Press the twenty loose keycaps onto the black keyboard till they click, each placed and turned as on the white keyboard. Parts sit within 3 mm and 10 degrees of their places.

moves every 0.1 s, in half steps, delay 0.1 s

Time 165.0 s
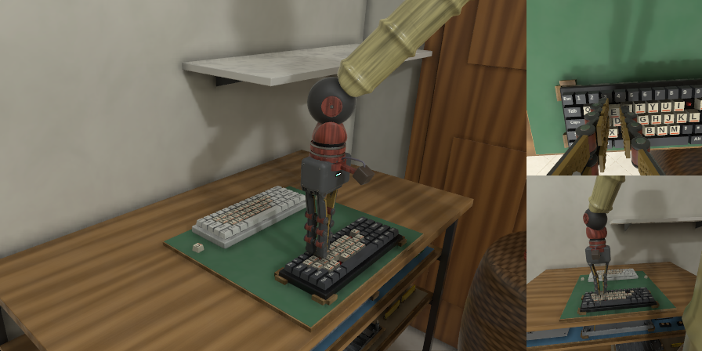C521 R529609443501600500567500574014e606469434

R503504500
R503502500501498501510
R503498500501498501504
R504498499500500500500
hold
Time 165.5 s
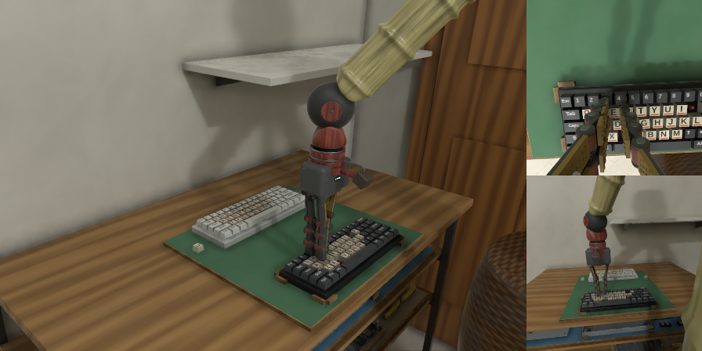C521 R529610443500600501567499574014e606470434

hold
hold
hold
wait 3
R503494500500500500489
R503492500500500500482
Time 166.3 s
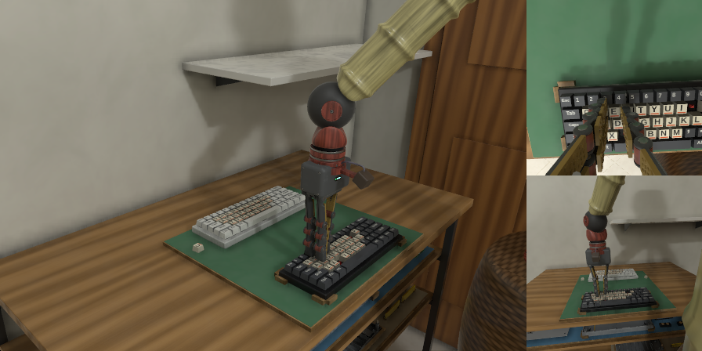C521 R529610443500600500567500574018e606470434

hold
hold
hold
hold
hold
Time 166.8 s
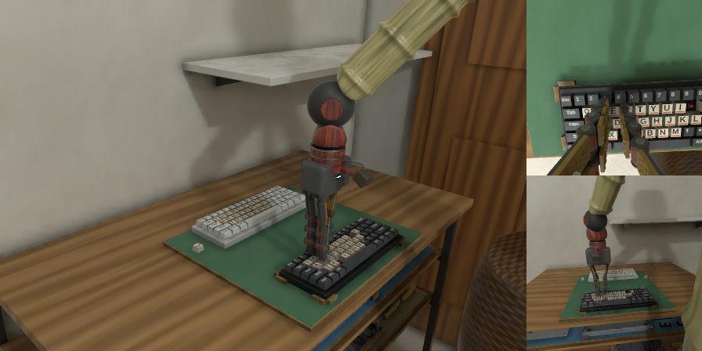C521 R529610443500600500567500574010e606470434

hold
hold
hold
R503502500
R503510500
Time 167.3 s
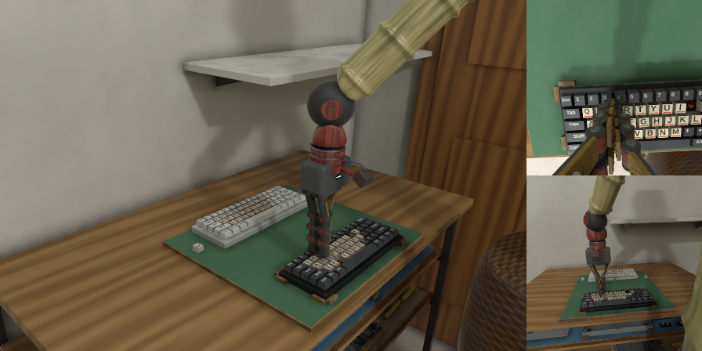C521 R529610443500600500567500574000e606470434

R503518500
R501520499
R503522500
hold
hold
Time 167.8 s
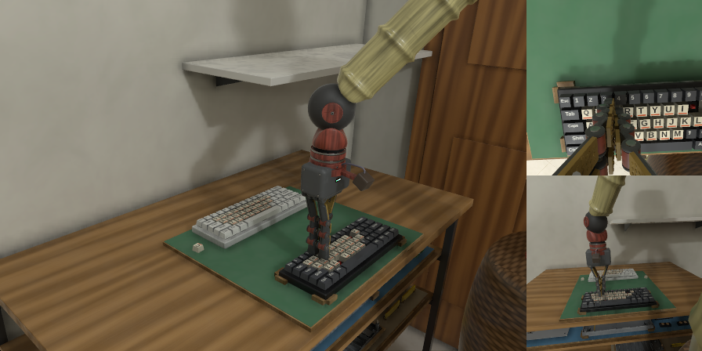C521 R529611443500600500567500574000e605471434

R496498501500500500516
R484478504
R449474513500498500500
R420478519500496500500
R395490524500494500500
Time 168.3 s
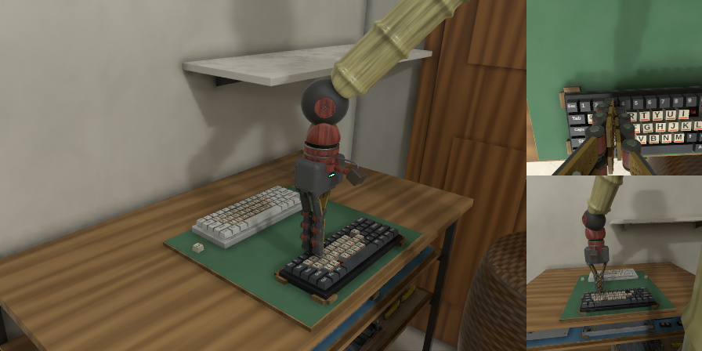C521 R524608444500600500567500574002e603471434

R385494528500494500500
R384496529500494500500
R382496528500494503500
R384496526500494503500
R384496526500494503500
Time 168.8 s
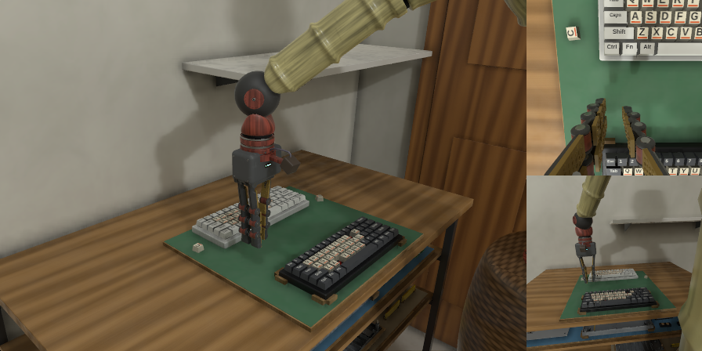C521 R495608451501600500563499578022e582482439

R389502527500494503500
R401508524
R435520516
R466524508501498504500
R493516501
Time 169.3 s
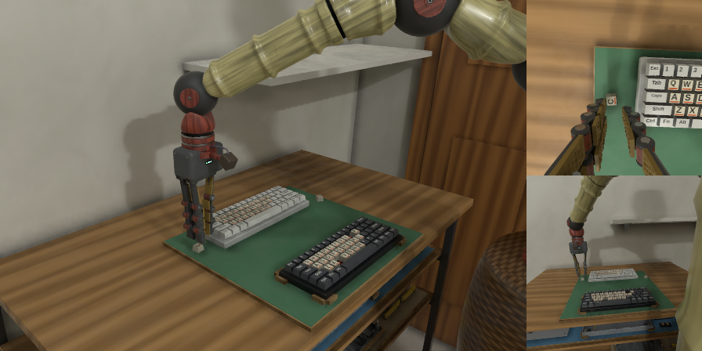C521 R468610458501600500560500580022e564498442

hold
hold
R503496500500500500500
hold
hold
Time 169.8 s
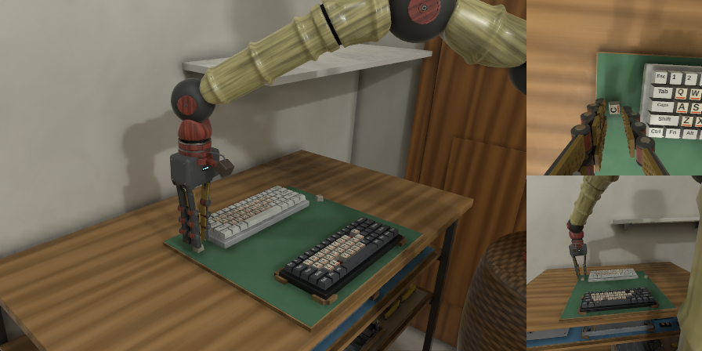C521 R467613458500600500559500581022e563500443

R501502501500498500500
R503508500
R503512500500498500500
R503510500
R503504500
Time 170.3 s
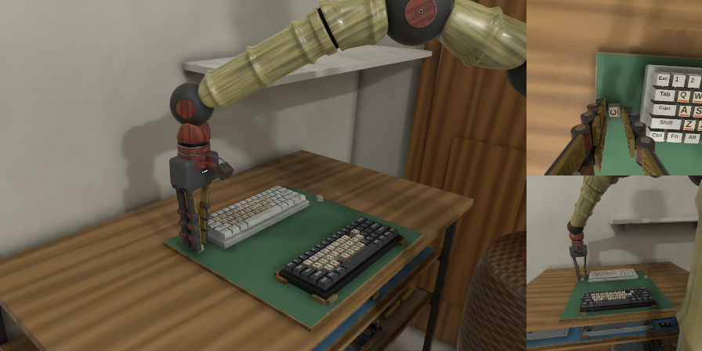C521 R467615458500600500558500581022e562501443

hold
R503496500501500501489
hold
hold
hold
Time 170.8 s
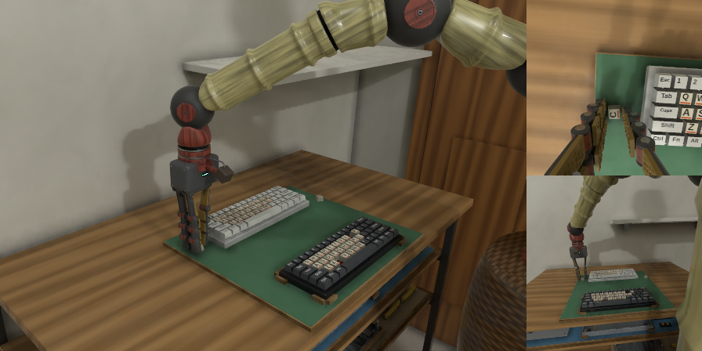C521 R467616458500600501558499581022e562502443

hold
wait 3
R504496499500500500496
hold
hold
hold
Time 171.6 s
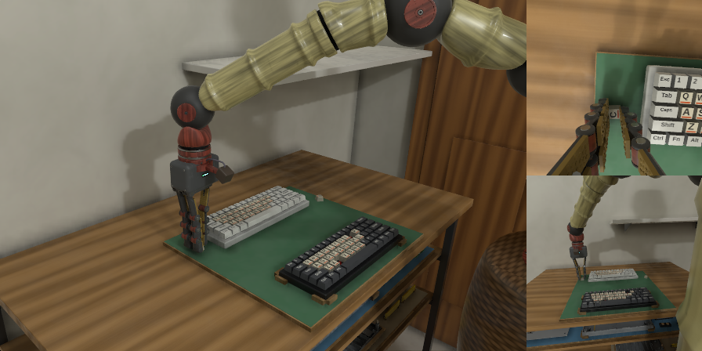C521 R467616458500600501558499581014e562501443

R504478499
R511460497499506501500
R538444491499524501500
R570446483500546500500
R597462476501564499500
R611482471500574497500
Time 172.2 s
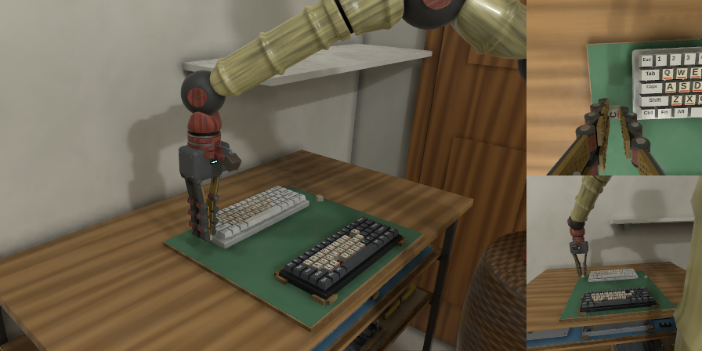C521 R474607456499600500571500571014e569492441

R618498469499578499500
R616498471499578499500
R619496471499580499500
R618496469500580497500
R618496469500580497500
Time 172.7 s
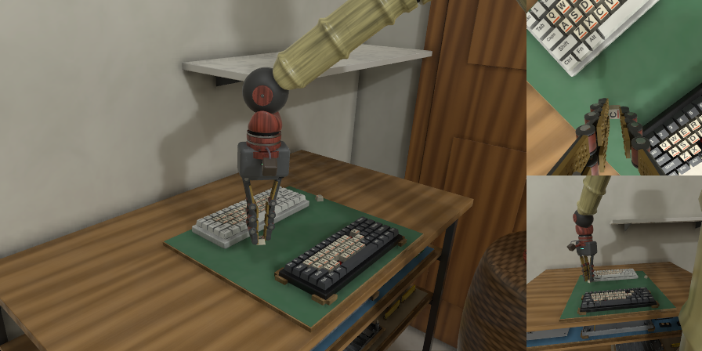C521 R503606449499600500599501511014e590477437

R616498471499578499500
R615496472499578499500
R609498472499574499500
R582502479500556497500
R551510487500534497500
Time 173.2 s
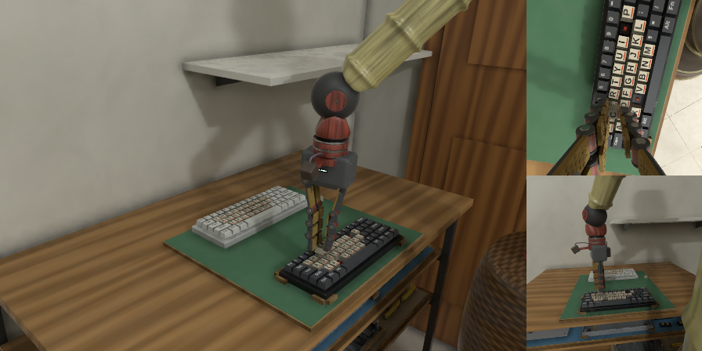C521 R532606441499600500584501445014e611467433

R521508496500516497500
R507502499
hold
hold
hold
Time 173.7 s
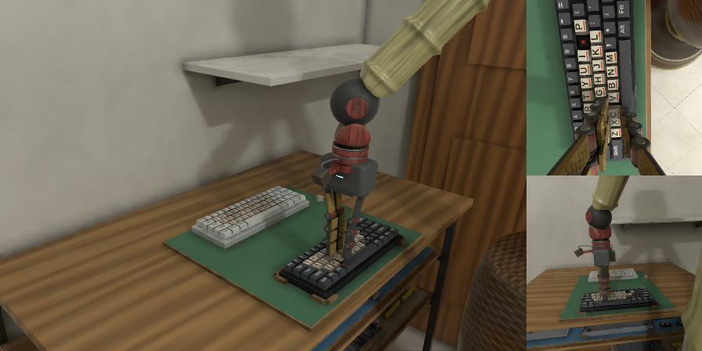C521 R538608439500600501574500432014e614467432

R501500501499498501500
R501506501499496501500
R503508500
R503508500
R503506500
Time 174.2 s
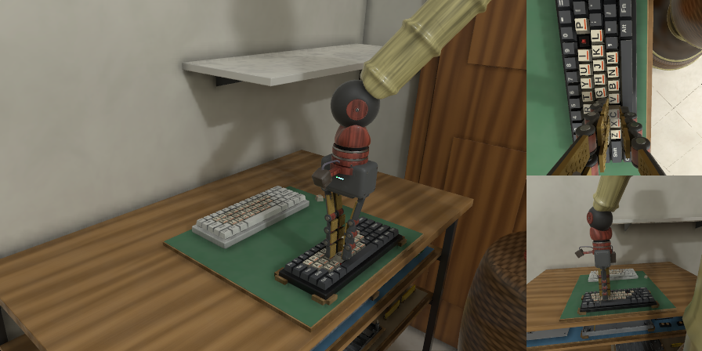C521 R538609440500600500575500434014e614467432

R503502500500500500510
R503498500500500500504
hold
hold
hold
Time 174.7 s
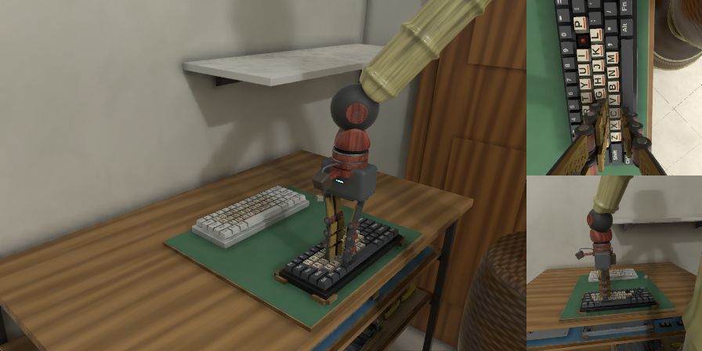C521 R538610440500600500575500434020e613468432

hold
hold
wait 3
R501494499500500500489
R501492499500500500482
hold
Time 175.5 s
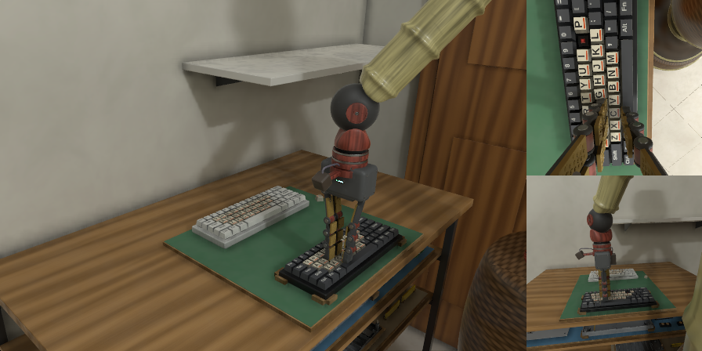C521 R538610440500600500575500434019e613468432

hold
hold
hold
hold
hold
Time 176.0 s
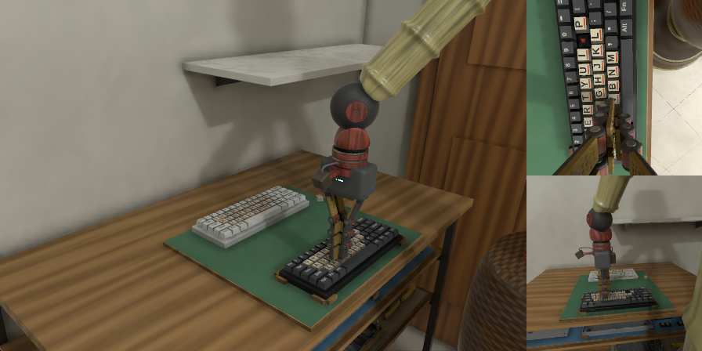C521 R538610439500600500575500434000e613467432

R503502500
R503510500
R503518500
R503520500
R504520499
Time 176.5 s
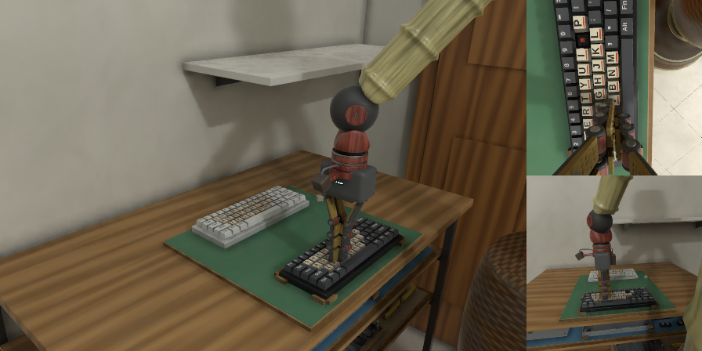C521 R538611440500600500575500434000e612468432

hold
hold
R503498503500496500516
R503480511500488500500
R505474534501464501500
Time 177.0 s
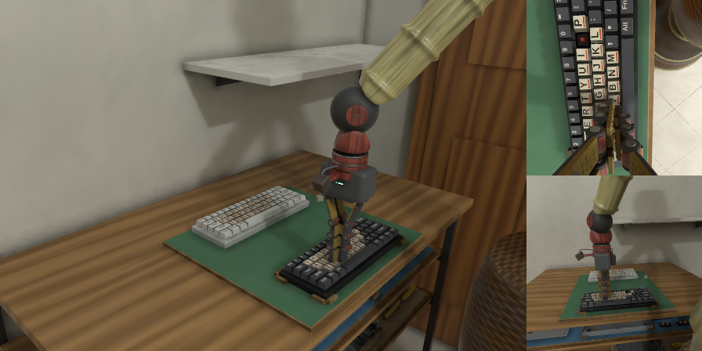C521 R538611440500600500575500434000e612468432

R509478555504442504500
R507488571506426506500
R504494576507420504500
R503498578508416503500
R503498578510416502500
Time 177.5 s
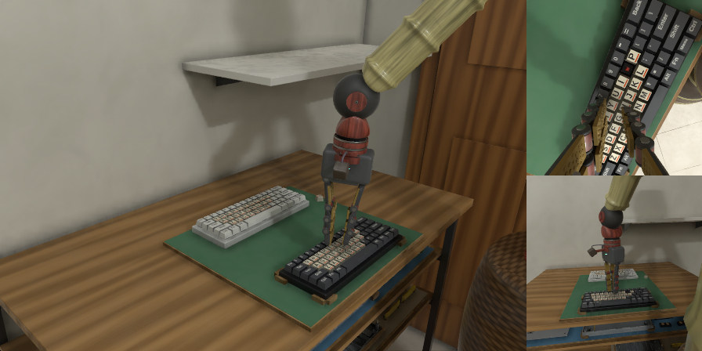C521 R539608454497600502598504479022e616467436

R503498578510416502500
R503498578511416500500
R504500579511416500500
R506500578513416499500
R506500578513416499500
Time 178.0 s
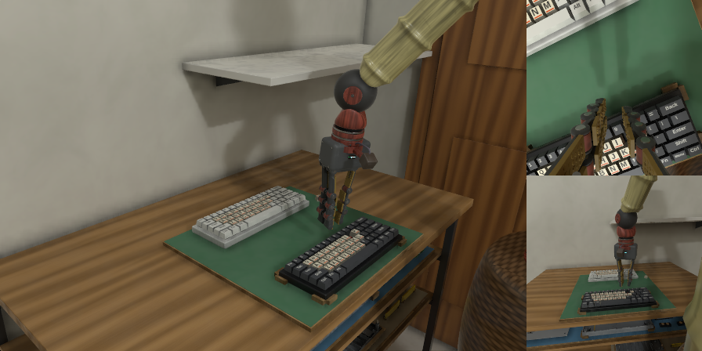C521 R539608474493600506586503551022e615467442

R504500576513418499500
R503500578514418497500
R503498578517416497500
R504498579517416497500
R506500578517418497500
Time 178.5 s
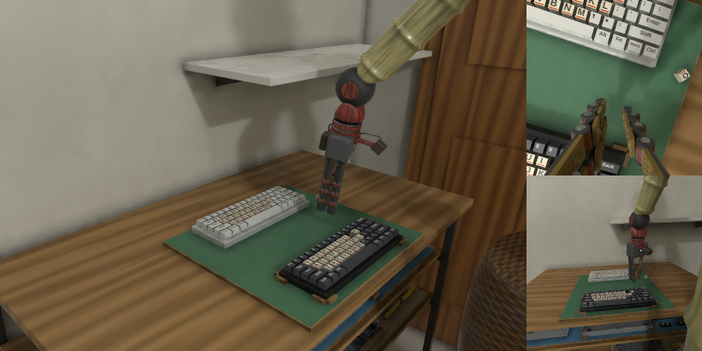C521 R540609494489599510530494595022e614469449

R504500579517418495500
R504500576518418493500
R504498576518420493500
R505498571517424495500
R505498554514442497500
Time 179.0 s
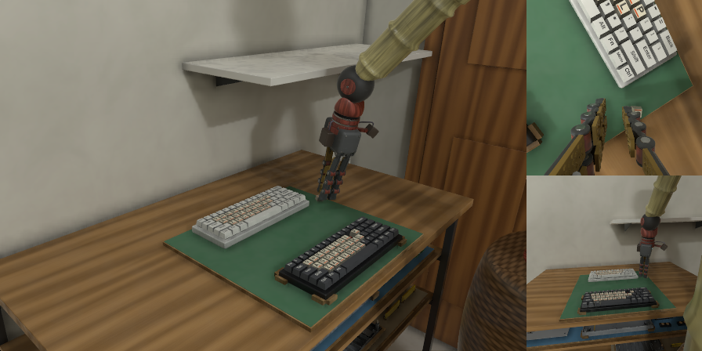C521 R541610514485598514459481589022e613471457

R502498534511464497500
R504498513506484497500
hold
hold
R494506506501500501478
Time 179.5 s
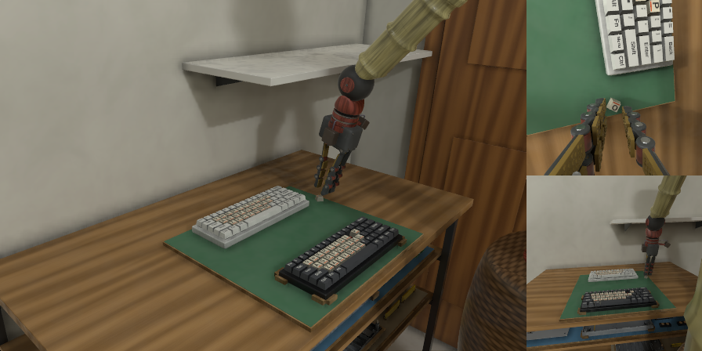C521 R541610523483597516434477572022e612472461

R487512513
R478514521
R474508528
R477506528
R484508521
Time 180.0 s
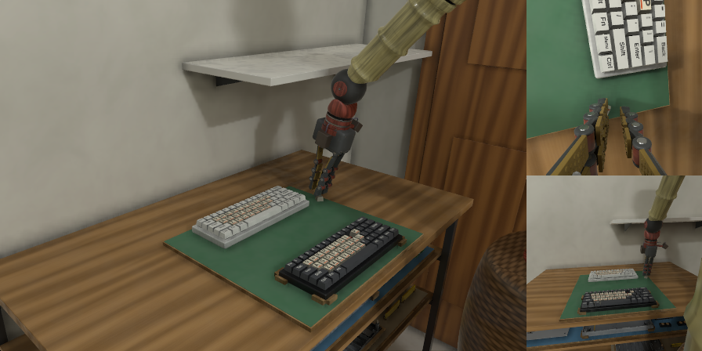C521 R537613527483597516434476571013e608475464

R490510513
R497512506
R503510500
R509506494
R509502492500500500500
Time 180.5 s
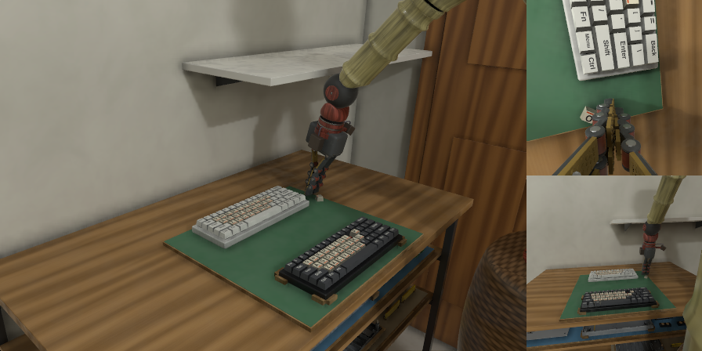C521 R534616530483597516434476571000e605478468

R509498492497500497500
R514498486494500494500
R522498479490500490500
R529498469489500489500
R530498468487500487500
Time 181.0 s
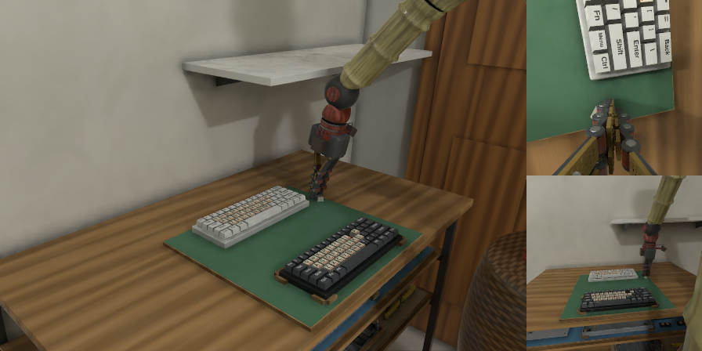C521 R537617527486598513433481572000e605478467

R529498469487500487500
R527498474489500489500
R519498482492500491500
R511498489
R503490497
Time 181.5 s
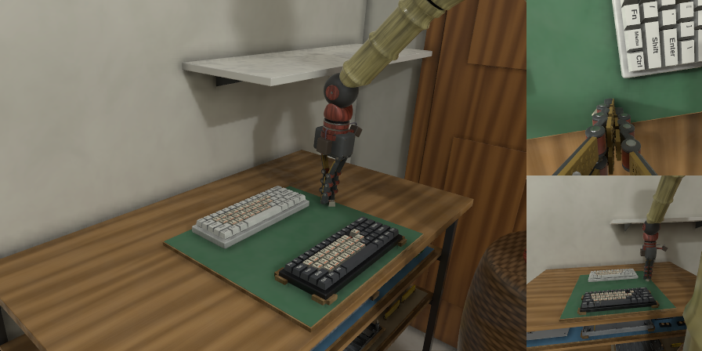C521 R543617520496600504432495573000e605477467

R501482501500500500510
R504474499500500500509
R509472492497500497522
R514476486
R517482483497500497500
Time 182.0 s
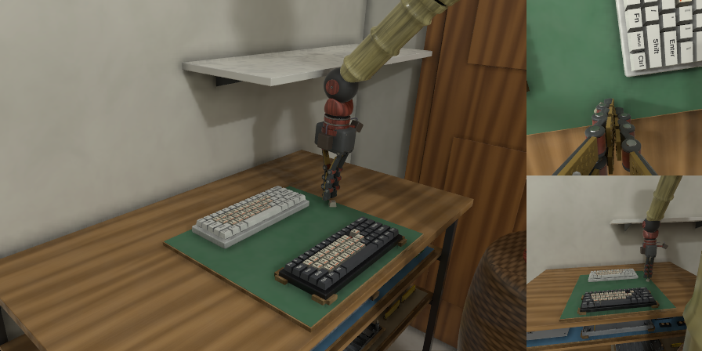C521 R544614519498600502432497573001e606476466

R517490483497500497500
R511494489497500497500
R507498493
hold
hold
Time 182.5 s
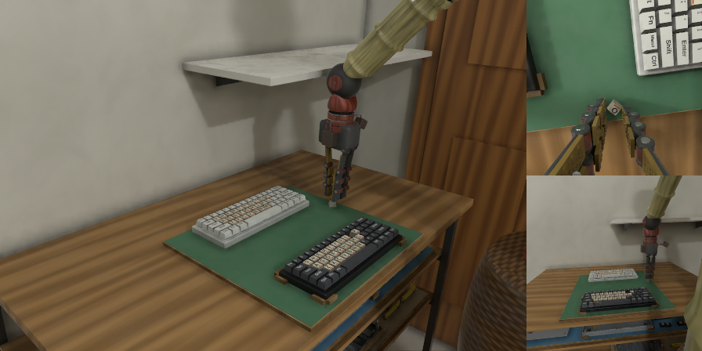C521 R547612516500600500432500573022e608474464

R503496500
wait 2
R503496500500510500500
R503498500500522500500
R503500500500544500500
R503500500500564500500
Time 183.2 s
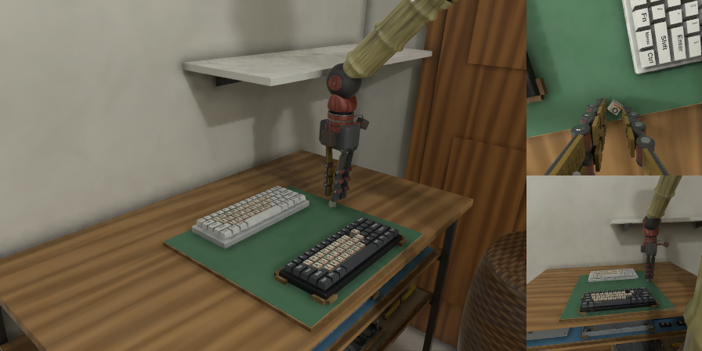C521 R547612516500600500440500580022e608474464

R501500501500576500500
R500500500500574500500
R500500500500556500500
R503498500500534500500
R503498500500516500500
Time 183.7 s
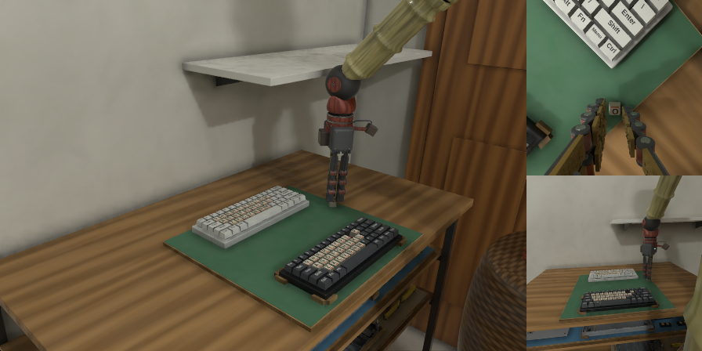C521 R547613516500600500493500600022e607475464

hold
hold
hold
R503502500500498500500
R503508500500496500500
R503512500
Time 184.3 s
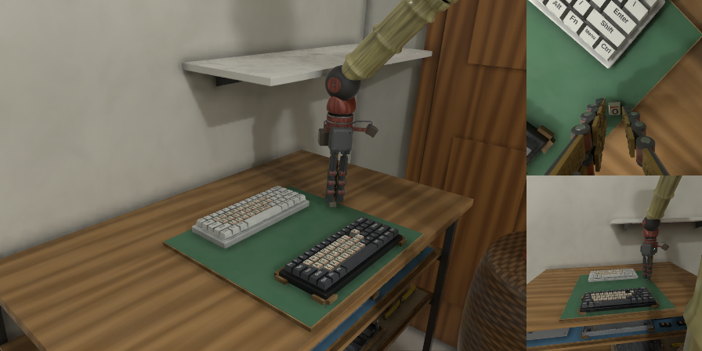C521 R547613516500600500497500600022e607475465

R501508501
R503504500
hold
hold
hold
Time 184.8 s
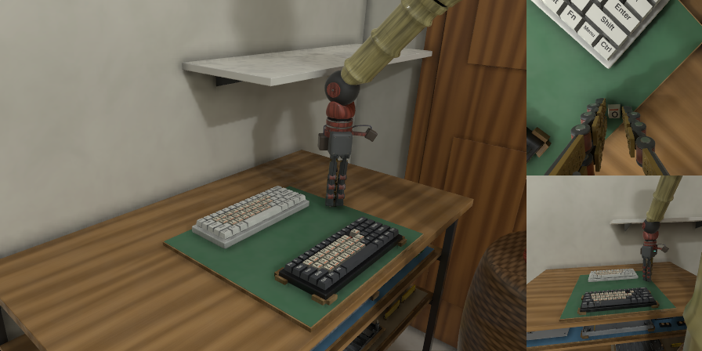C521 R547616516501600500495500600022e606476466

R501498499500500503489
hold
R503496500500500500500
hold
hold
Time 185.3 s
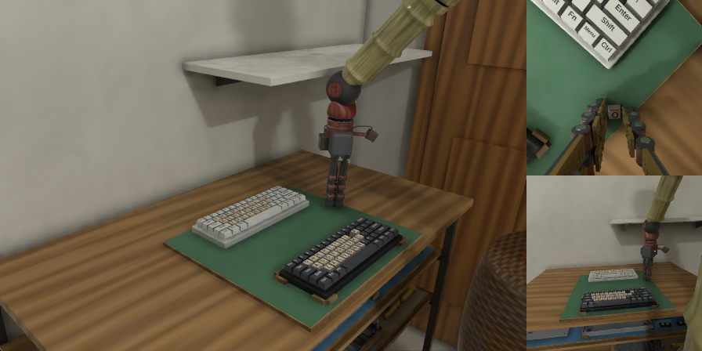C521 R547616516500600500496500600020e606476465

hold
hold
R503498500500500500496
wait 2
R503480492500490500500
R503462480500476500500
R502444462501450501500
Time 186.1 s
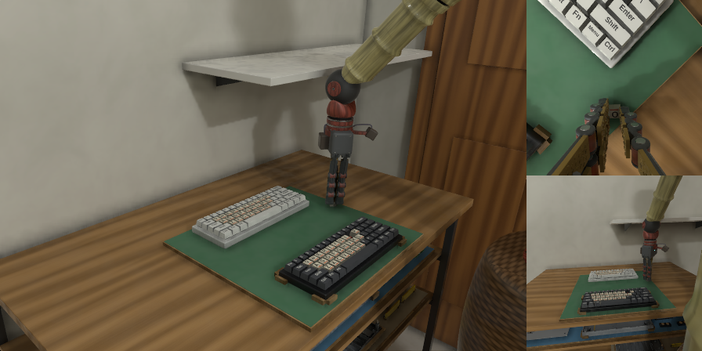C521 R547614515500600500491500600014e606475465

R505446445500430500500
R505462436500416500500
R505486434497412500500
R504498435497412500500
R504498435499412501500
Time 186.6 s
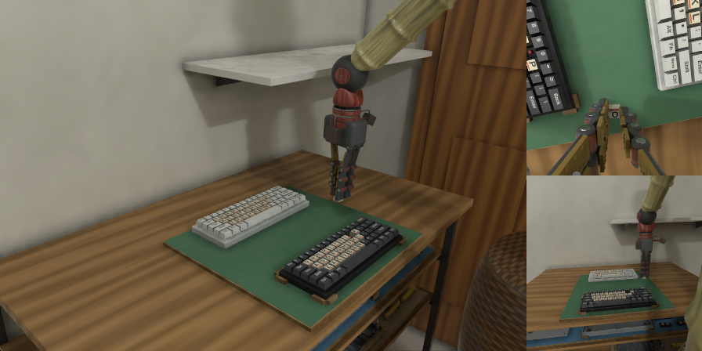C521 R547606500500600500432500573014e613469455

R504496432500412500500
R505496431500412500500
R505498434500412500500
R507498435497412500500
R505498434497412500500
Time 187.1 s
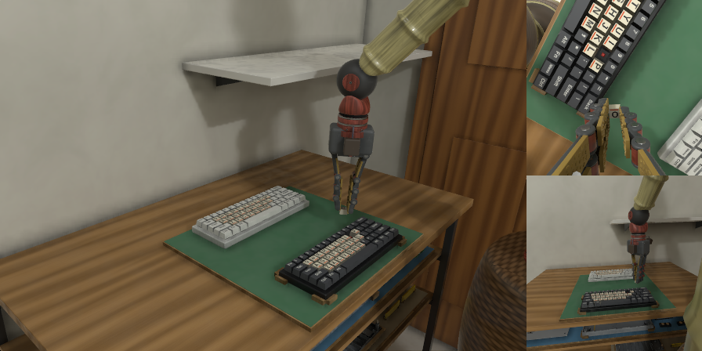C521 R548606483500600501400500503014e616466447

R505496434497412500500
R504496435499414501500
R505498439499420501500
R504504455499438501500
R503510472500462500500
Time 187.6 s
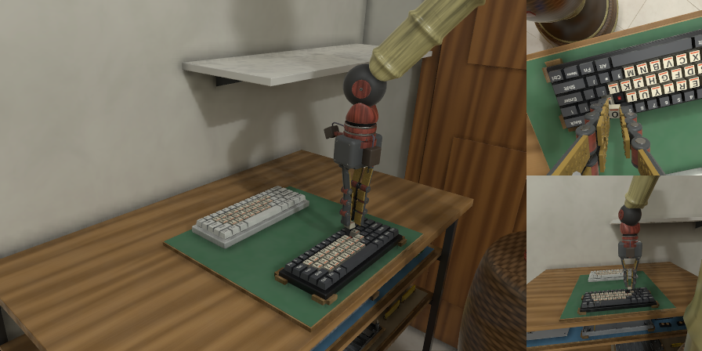C521 R548606467500600501424500435014e620465440

R502506487500482500500
hold
hold
hold
R503502500
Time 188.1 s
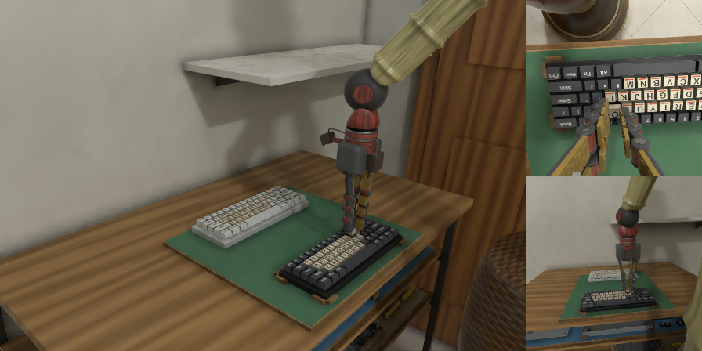C521 R548607465500600501433500426014e619465439

R503506500500498500500
R503510500
R503508500
R503506500
R503502500499500501510
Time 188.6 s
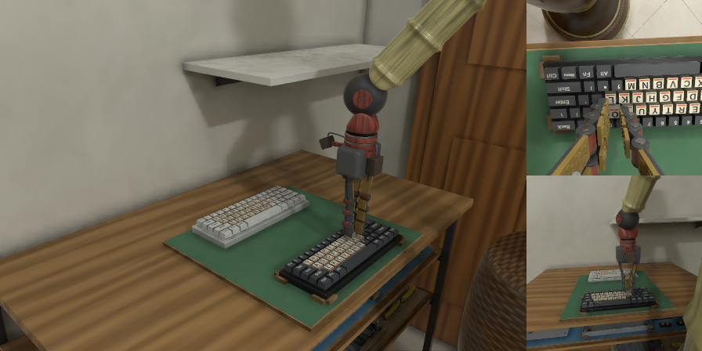C521 R548610465500600501434500425014e618466440

R503500500499500501504
R503498500500500500500
hold
hold
hold
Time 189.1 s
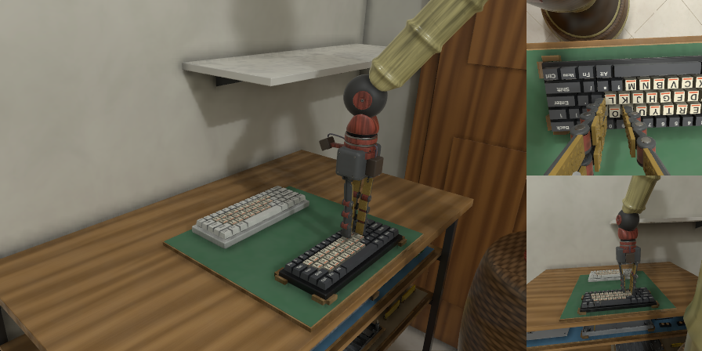C521 R548610465500600500434500425024e617466440

hold
hold
R501494499500500500489
R501492499500500500482
hold
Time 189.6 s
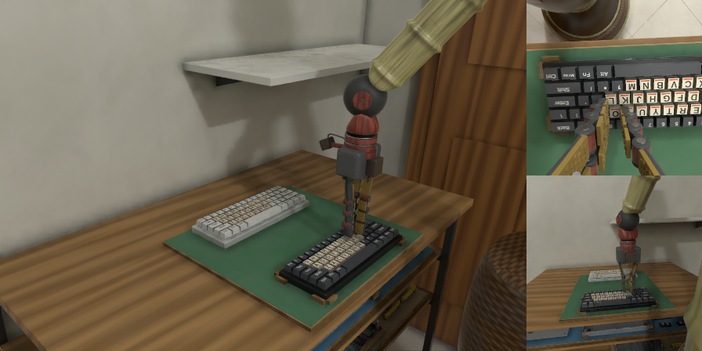C521 R548610465500600500434500425012e617466440

R503494500
hold
R503498500
R503504500
R503510500
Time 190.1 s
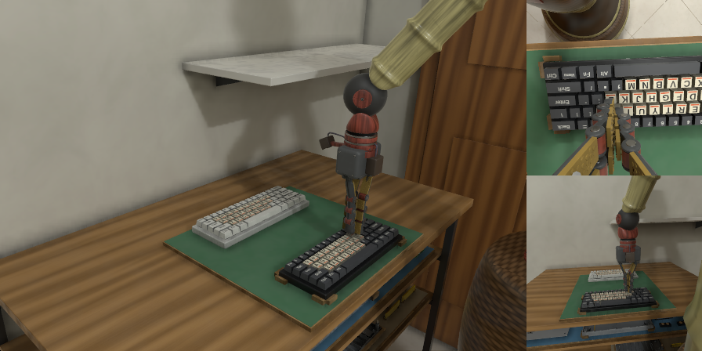C521 R548610465500600500434500425000e618466440

R501516499
R501520499
R503522500
hold
hold
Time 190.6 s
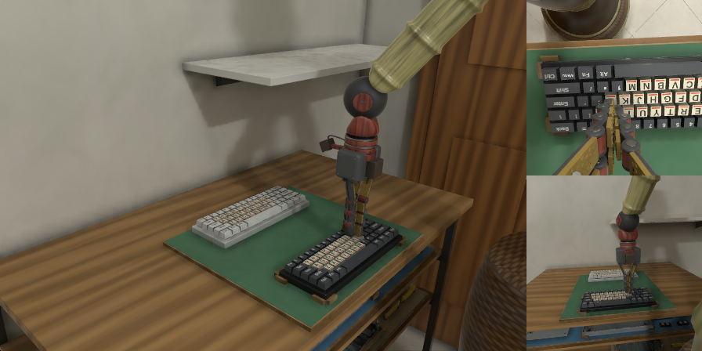C521 R548611465500600501434501425000e616467441

R503490494499500501540
R502460487499500501540
R500424475499500501540
R505404462500500500540
R505402456500500500540
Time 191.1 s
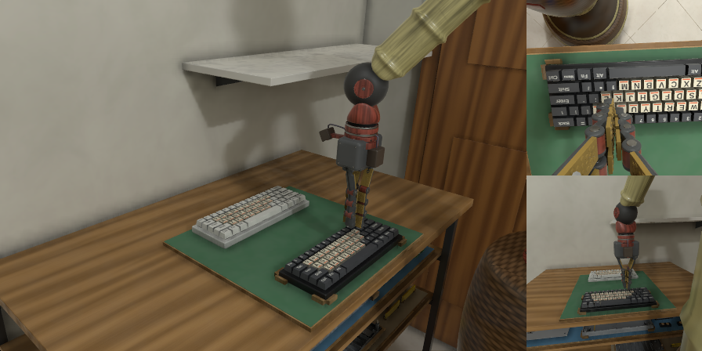C521 R548602461500600500434500425002e621464438

R504414458500500500540
R502442470499500501540
R502470482499500499540
R502490493499500499540
R500496497499500499540
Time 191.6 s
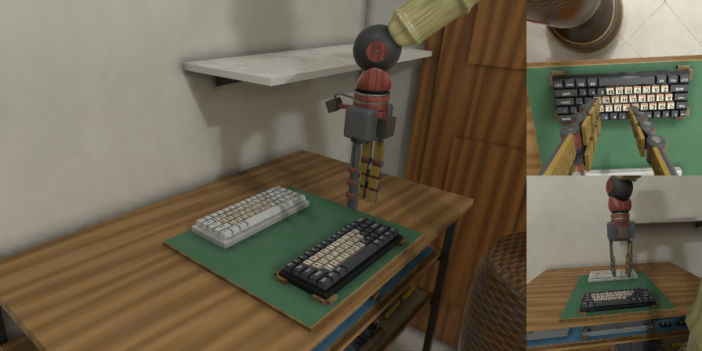C521 R548587453500600501433500425044e633460433

R504496499499500501540
R504496499500500500540
R504496499500500500540
R503498500500500500540
R503498500500500500540
